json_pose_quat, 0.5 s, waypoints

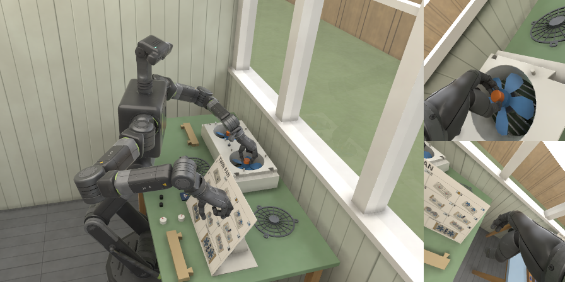R 290 -549 1148, 0 0 -100, 97 25 0, 47, tips 15 16 124, 24 77 126, 6 77 125, -10 40 66, -22 39 59. L 483 124 898, -1 1 -100, -98 17 1, 23, tips 15 -28 124, 24 -67 125, 6 -65 124, -10 -40 63, -21 -39 57. Base. Camera 228 -1436 2006, 4 84 -54, 100 0 6
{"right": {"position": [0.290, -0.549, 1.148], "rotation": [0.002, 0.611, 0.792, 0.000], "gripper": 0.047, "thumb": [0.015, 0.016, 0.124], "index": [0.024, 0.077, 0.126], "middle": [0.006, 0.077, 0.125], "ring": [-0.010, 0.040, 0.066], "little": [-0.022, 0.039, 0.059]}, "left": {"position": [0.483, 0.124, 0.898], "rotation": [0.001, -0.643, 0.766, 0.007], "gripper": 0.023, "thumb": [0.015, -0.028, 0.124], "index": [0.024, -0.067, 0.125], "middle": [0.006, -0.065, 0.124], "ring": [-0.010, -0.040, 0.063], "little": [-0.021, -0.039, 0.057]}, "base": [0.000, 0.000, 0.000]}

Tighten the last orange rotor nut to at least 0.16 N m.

{"right": {"rotation": [0.002, 0.607, 0.794, 0.001], "ring": [-0.010, 0.040, 0.065], "little": [-0.021, 0.039, 0.059]}, "left": {"position": [0.482, 0.124, 0.897], "rotation": [0.000, -0.254, 0.967, 0.004], "gripper": 0.008, "thumb": [0.016, -0.047, 0.119], "index": [0.023, -0.055, 0.122], "middle": [0.005, -0.057, 0.121], "ring": [-0.010, -0.040, 0.059], "little": [-0.021, -0.039, 0.054]}}
